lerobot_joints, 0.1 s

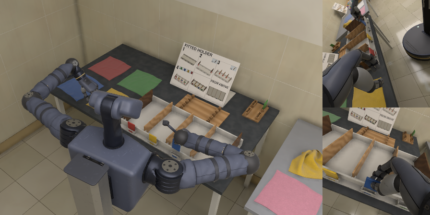R joints 84 50 -100 135 -145 71 -66, 452 -92 125, 7 37 -93, 99 -17 1, 1, tips 14 38 124, 23 54 125, 5 53 126, -10 43 56, -22 42 51. L joints 73 78 -68 80 123 -94 -86, 449 449 183, 0 0 -100, 2 100 0, 26, tips 15 -27 124, 23 -68 125, 6 -67 125, -10 -40 66, -21 -39 59. Torso joints 680. Base. Camera -591 -513 1336, 67 34 -66, 46 -89 2
{"right_j1.pos": 84.3, "right_j2.pos": 49.9, "right_j3.pos": -100.1, "right_j4.pos": 135.4, "right_j5.pos": -145.4, "right_j6.pos": 71.2, "right_j7.pos": -66.2, "right_grip.pos": 1, "right_thumb_x.pos": 14.1, "right_thumb_y.pos": 37.9, "right_thumb_z.pos": 124.3, "right_index_x.pos": 23.1, "right_index_y.pos": 53.8, "right_index_z.pos": 125.2, "right_middle_x.pos": 4.7, "right_middle_y.pos": 53.2, "right_middle_z.pos": 125.9, "right_ring_x.pos": -10.1, "right_ring_y.pos": 43.2, "right_ring_z.pos": 55.8, "right_little_x.pos": -22.1, "right_little_y.pos": 42.2, "right_little_z.pos": 50.9, "left_j1.pos": 73.1, "left_j2.pos": 77.9, "left_j3.pos": -67.7, "left_j4.pos": 80.5, "left_j5.pos": 122.8, "left_j6.pos": -93.6, "left_j7.pos": -86.4, "left_grip.pos": 27, "left_thumb_x.pos": 14.7, "left_thumb_y.pos": -26.6, "left_thumb_z.pos": 124.1, "left_index_x.pos": 23.3, "left_index_y.pos": -67.5, "left_index_z.pos": 125.2, "left_middle_x.pos": 6.5, "left_middle_y.pos": -66.9, "left_middle_z.pos": 125.1, "left_ring_x.pos": -10.1, "left_ring_y.pos": -39.9, "left_ring_z.pos": 66.0, "left_little_x.pos": -21.0, "left_little_y.pos": -39.0, "left_little_z.pos": 59.4, "t1.pos": 679.5, "forward.pos": 0.0, "left.pos": 0.0, "turn_left.pos": 0.0}

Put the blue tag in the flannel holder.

{"right_j1.pos": 82.3, "right_j2.pos": 49.6, "right_j3.pos": -101.0, "right_j4.pos": 134.7, "right_j5.pos": -148.2, "right_j6.pos": 70.6, "right_j7.pos": -65.5, "right_grip.pos": 0, "right_thumb_x.pos": 15.7, "right_thumb_y.pos": 57.9, "right_thumb_z.pos": 116.8, "right_index_x.pos": 21.1, "right_index_y.pos": 43.9, "right_index_z.pos": 121.2, "right_middle_x.pos": 5.2, "right_middle_y.pos": 42.4, "right_middle_z.pos": 119.5, "right_ring_x.pos": -10.2, "right_ring_y.pos": 43.4, "right_ring_z.pos": 55.6, "right_little_x.pos": -21.7, "right_little_y.pos": 42.2, "right_little_z.pos": 50.8, "left_j1.pos": 73.2, "left_j2.pos": 77.9, "left_j3.pos": -67.6, "left_j4.pos": 80.5, "left_j5.pos": 122.8, "left_j6.pos": -93.6, "left_j7.pos": -86.4, "left_grip.pos": 27, "left_thumb_x.pos": 14.6, "left_thumb_y.pos": -26.7, "left_thumb_z.pos": 124.1, "left_index_x.pos": 23.2, "left_index_y.pos": -67.9, "left_index_z.pos": 125.1, "left_middle_x.pos": 6.4, "left_middle_y.pos": -66.9, "left_middle_z.pos": 125.1, "left_ring_x.pos": -10.2, "left_ring_y.pos": -40.1, "left_ring_z.pos": 65.8, "left_little_x.pos": -20.7, "left_little_y.pos": -39.1, "left_little_z.pos": 59.4, "t1.pos": 679.3, "forward.pos": -0.3, "left.pos": 0.0, "turn_left.pos": 0.0}
